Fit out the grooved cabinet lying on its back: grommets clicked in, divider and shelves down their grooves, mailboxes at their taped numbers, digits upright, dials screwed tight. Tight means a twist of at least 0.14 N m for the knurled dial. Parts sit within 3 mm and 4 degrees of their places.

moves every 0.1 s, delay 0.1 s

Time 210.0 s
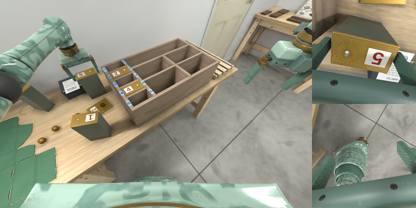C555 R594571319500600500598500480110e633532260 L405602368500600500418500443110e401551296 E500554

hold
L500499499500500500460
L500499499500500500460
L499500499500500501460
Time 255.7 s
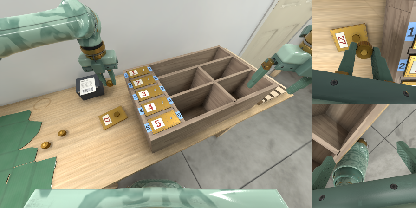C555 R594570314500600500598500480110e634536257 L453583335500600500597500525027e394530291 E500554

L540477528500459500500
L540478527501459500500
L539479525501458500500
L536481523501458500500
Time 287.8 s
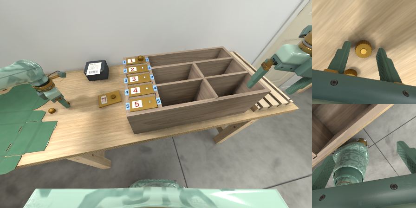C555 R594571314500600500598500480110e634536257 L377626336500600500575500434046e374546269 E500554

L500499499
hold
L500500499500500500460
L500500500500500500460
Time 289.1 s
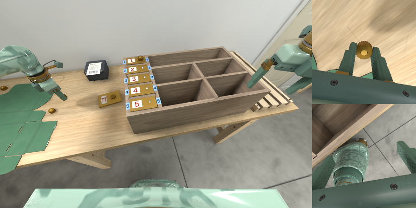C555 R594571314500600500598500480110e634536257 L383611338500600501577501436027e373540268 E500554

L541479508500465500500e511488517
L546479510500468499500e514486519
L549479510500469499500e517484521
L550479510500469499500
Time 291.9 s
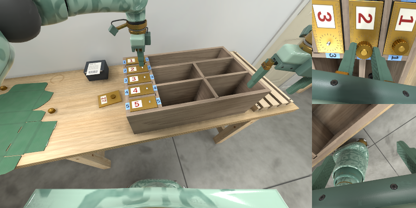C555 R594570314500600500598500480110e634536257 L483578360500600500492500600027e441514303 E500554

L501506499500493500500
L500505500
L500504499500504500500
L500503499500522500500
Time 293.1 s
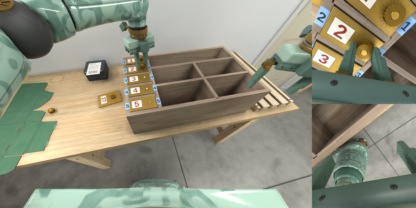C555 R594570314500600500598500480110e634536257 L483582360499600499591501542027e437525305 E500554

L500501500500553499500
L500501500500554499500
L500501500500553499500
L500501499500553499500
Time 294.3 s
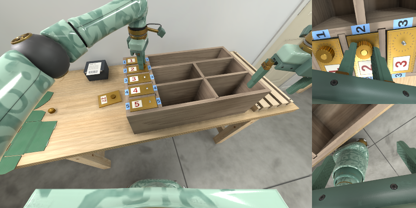C555 R594570314500600500598500480110e634536257 L483582361500600500475500403027e437537306 E500554

L501502498500553499500
L501502498500554499500e501508500
L501502498500554499500
L501502498500553498500
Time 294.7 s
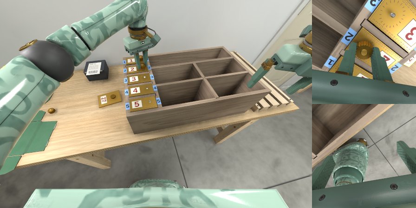C555 R594570314500600500598500480110e634536257 L483582361499600500410499457027e438541306 E500554

L500502497500553498500
L500502497500554499500
L500502497499554499500
L500502497499553499500
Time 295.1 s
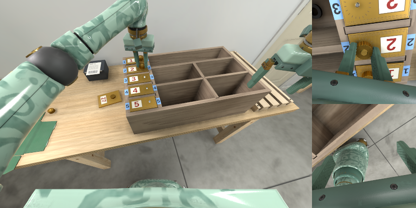C555 R594570314500600500598500480110e634536257 L483582361500600500403499524027e439544306 E500554

L500502497499554499500
L500502497499554498500
L500502497499552498500
L500502497499547499500
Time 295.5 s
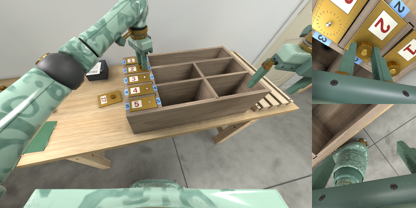C555 R594570314500600500598500480110e634536257 L483582361500600500456500590027e442549305 E500554

L499502497499540499500
L499502497499535499500e512515496
L499503497499521499500
hold
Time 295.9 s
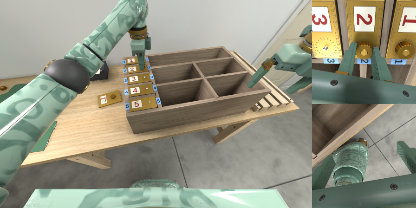C555 R594570314500600500598500480110e634536257 L483582361500600500506500600027e444552305 E500554

hold
L500503498499500500510
hold
hold
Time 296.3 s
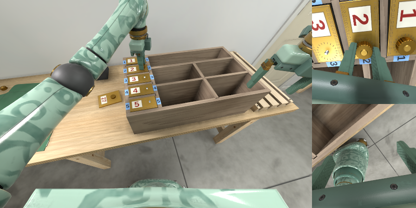C555 R594571314500600500598500480110e634536257 L483582361500600500512500599036e446554305 E500554

L499499499499487500500
L499499499499465501500
L500499500500451501500
L500498500500448500500
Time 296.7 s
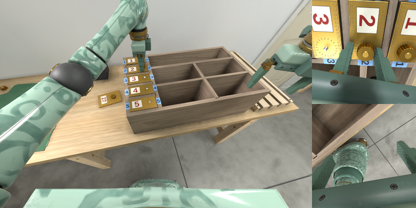C555 R594571314500600500598500480110e634536257 L483583360500600499488501599037e445552305 E500554

L500499500500448500500e490489503
L500499500500448501500
L499499499499448501500
L500499499500448500500
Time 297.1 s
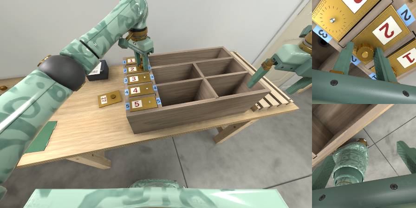C555 R594570314500600500598500480110e634536257 L483583361500600500422500562037e441548306 E500554

L500499500500448500500
L500499500499447501500
L500499500499446501500
L500499499500448501500
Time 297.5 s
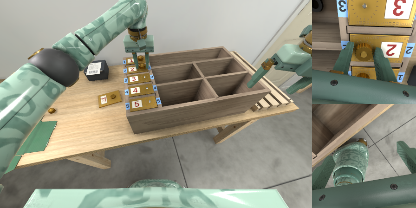C555 R594570314500600500598500480110e634536257 L483582361500600499401500489037e439544306 E500554

L500499499500448500500
L500499499500447500500
L499499500500447501500
L500499500499448501500
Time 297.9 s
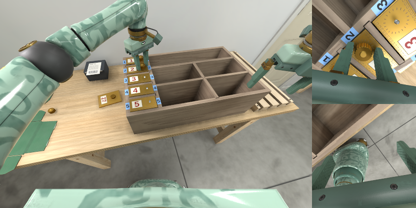C555 R594570314500600500598500480110e634536257 L483582360500600500438500422037e437540306 E500554

L500500500499448500500
L500500499500448500500
L500499499500447501500
L500498499500447501500
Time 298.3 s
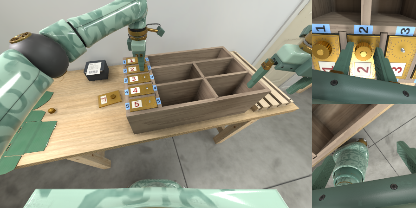C555 R594570314500600500598500480110e634536257 L483583361500600500512500401037e436537306 E500554

L500499500500447500500
L500500500499448500500
L499499500499447500500
L500499499500447500500
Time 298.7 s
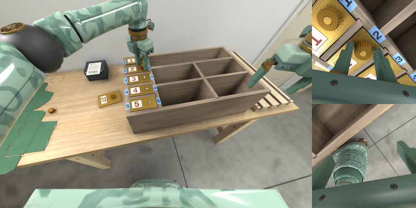C555 R594570314500600500598500480110e634536257 L483583361500600500578500438037e436533306 E500554

L500499499500447500500
L500499499499448501500
L500499500499447501500
L500499500500448500500
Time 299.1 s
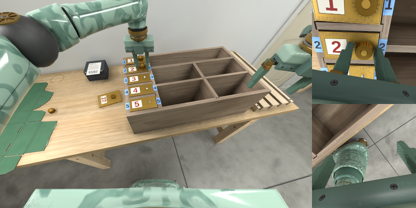C555 R594570314500600500598500480110e634536257 L483582361500600499599501512037e437528306 E500554

L500499499500447500500
L500499499500448500500
L500499500500448501500
L500500500500447501500
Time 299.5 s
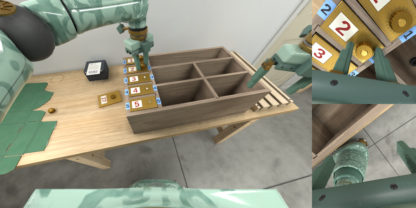C555 R594570314500600500598500480110e634536257 L483582361500600499562501579037e438524305 E500554

L500499499500453500500e503488498
L500499499500463500500
L500499499500469500500e507487498
L501500499500473500500e511480494
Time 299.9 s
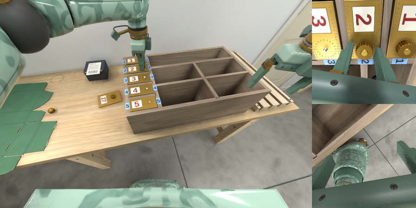C555 R594570314500600500598500480110e634536257 L483582360500600499492501600037e440518304 E500554

L500499500500484500500e511484495
hold
hold
L499500500500500500500
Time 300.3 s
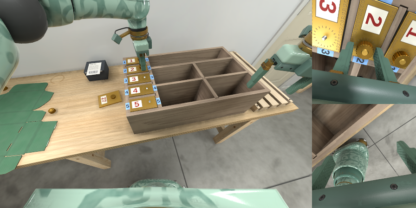C555 R594571314500600500598500480110e634536257 L483583361500600499472501596037e443515303 E500554

L500499499
L500499499500500500463
hold
hold
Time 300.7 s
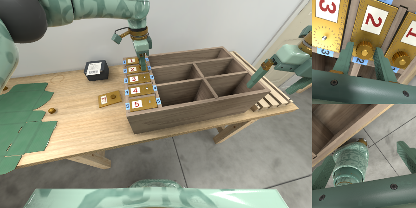C555 R594571314500600500598500480110e634536257 L483583361500600499472501596027e443515303 E500554

hold
L500500499501505500500
L500500499501525500500e493508503
L500500499500545500500
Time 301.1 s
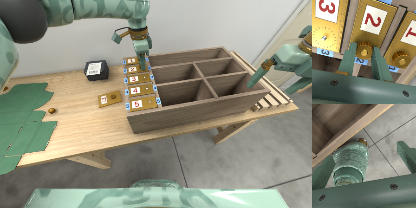C555 R594571314500600500598500480110e634536257 L483583361500600499475501597027e442515303 E500554

L500500499500555499500
L500500499500556499500
L499500499500556499500
L500500500500556499500
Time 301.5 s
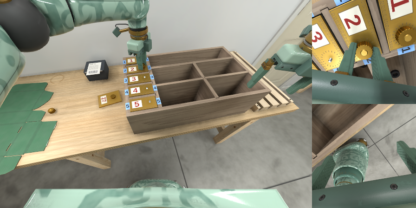C555 R594570314500600500598500480110e634536257 L483582360499600499556501583027e439522305 E500554

L500500500500555499500
L500500500501555499500e496507501
L500500500501555499500
L500500499500556499500
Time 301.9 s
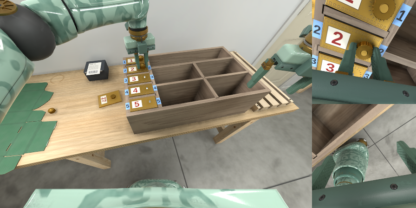C555 R594570314500600500598500480110e634536257 L483582361499600499597501526027e438525305 E500554

L500500499500556499500
L500500499500555499500
L501500499500555499500
L501500499500556499500
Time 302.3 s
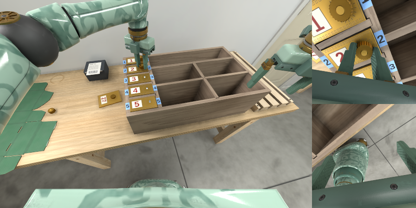C555 R594570314500600500598500480110e634536257 L483582361499600500584501446027e437529306 E500554

L501500499500556498500
L501500499500556499500
L500500499500556499500
L501500499500555499500
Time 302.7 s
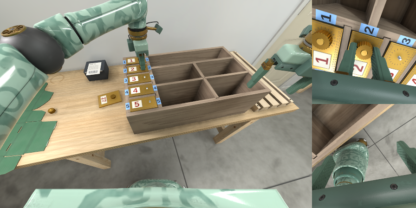C555 R594570314500600500598500480110e634536257 L483582361500600500507500400027e436536306 E500554

L501500498500556499500
L501500498500555499500
L501500498500556499500e502507500
L501501498500555499500
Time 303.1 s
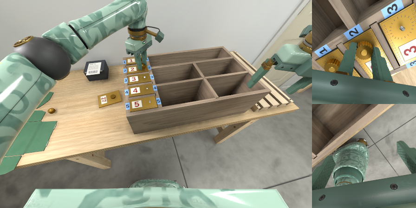C555 R594570314500600500598500480110e634536257 L483582361500600500439500421027e437539306 E500554

L500501498500556499500
L500501497500556499500e501507500
L500501497500555499500
L500501497500555499500
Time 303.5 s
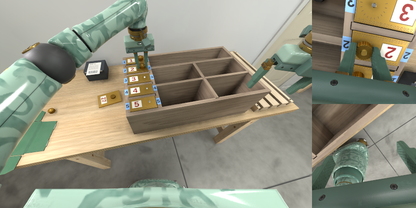C555 R594571314500600500598500480110e634536257 L483582361500600500400500492027e438542306 E500554

L500501497500556499500
L500501498500556499500
L500501498500556499500
L500501498500555499500
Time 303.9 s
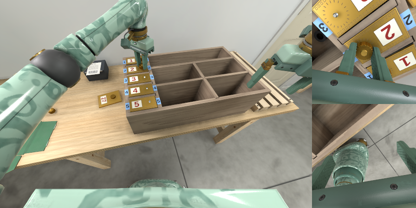C555 R594571314500600500598500480110e634536257 L483582361500600500427500568027e440546306 E500554

L500501498500556499500
L500501498499550499500e510514497
L500502498499531500500
hold
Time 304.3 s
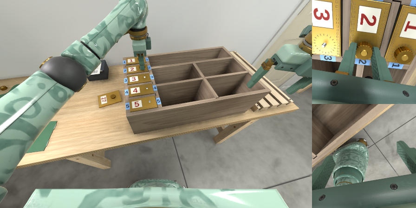C555 R594570314500600500598500480110e634536257 L483582361500600500503500600027e444551305 E500554

hold
L500501498500500500510
hold
hold
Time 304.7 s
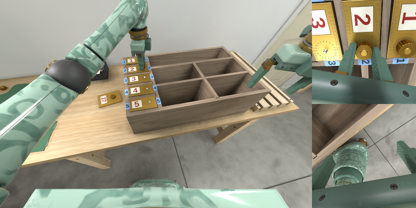C555 R594570314500600500598500480110e634536257 L483583361500600500507500600037e443552305 E500554

L500499499499486500500
L500499499499465500500
L499499500500451501500
L500499500500447501500
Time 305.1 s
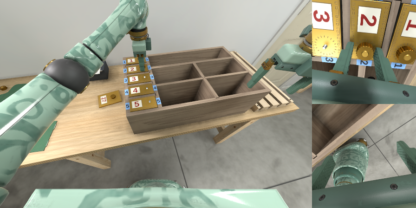C555 R594570314500600500598500480110e634536257 L483583360500600499483501599037e443550305 E500554

L500499499500447500500
L500499499500447500500
L500499499499448501500
L499499500499447501500
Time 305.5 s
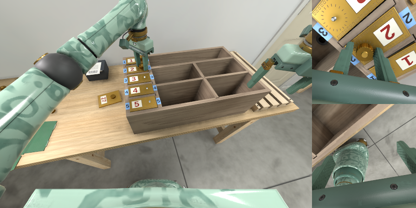C555 R594570314500600500598500480110e634536257 L483583360500600500418501557037e440547306 E500554

L500499500500447501500
L500499500500448501500
L500499499500447500500
L500499499500447500500
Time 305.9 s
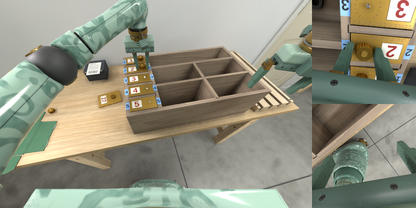C555 R594570314500600500598500480110e634536257 L483583361500600499404500473037e438542306 E500554

L499499500500447501500
L500499500499447501500
L500499499499448500500
L500499499500448500500
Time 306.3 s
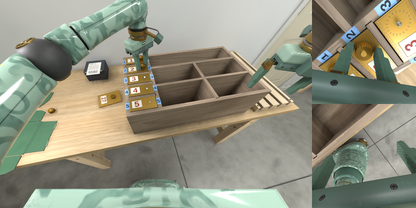C555 R594570314500600500598500480110e634536257 L483583361500600499452499413037e437538306 E500554

L500500500500448501500
L500499500500448501500
L500499499499448500500
L500499499499447500500
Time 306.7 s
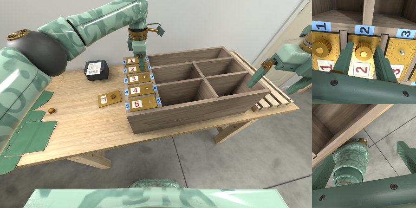C555 R594570314500600500598500480110e634536257 L483583361499600500517500402037e437535306 E500554

L499499500500448500500
L500499500500448501500
L500499499500447501500
L500499499500447500500
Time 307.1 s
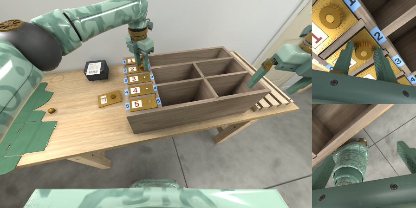C555 R594570314500600500598500480110e634536257 L483583361500600500582500443037e436531306 E500554

L500499499500448500500
L500499500499448500500
L500500500499447500500
L500499499500448500500e501487498
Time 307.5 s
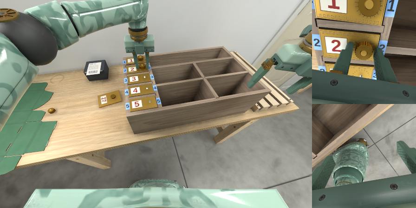C555 R594570314500600500598500480110e634536257 L483583361500600499598501518037e437527306 E500554

L500499499500448500500
L500499499500447500500
L500500500500448501500
L500499500500448501500
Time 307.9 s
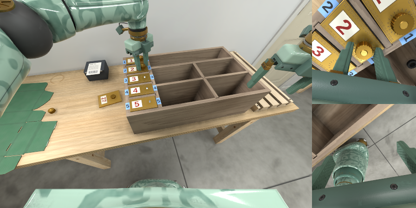C555 R594570314500600500598500480110e634536257 L483583361500600499557500582037e438523305 E500554

L500499500500453500500
L500499499500462500500e504491498
L501499498500468500500e510484497
L501499499500474500500e517476493
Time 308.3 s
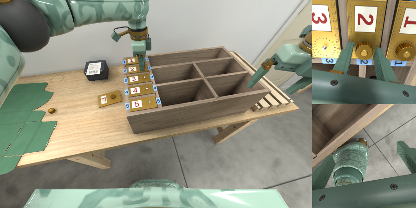C555 R594570314500600500598500480110e634536257 L483583361500600499491501600037e440519304 E500554

L500499500500484500500
Le506493497
hold
hold
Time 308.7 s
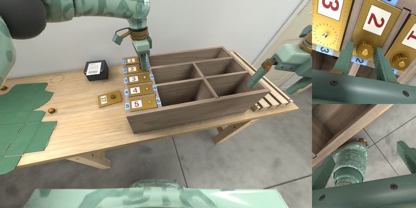C555 R594571314500600500598500480110e634536257 L483583361500600499466501594037e445513302 E500554

L500499499500500500493
hold
hold
L499499500500501500493
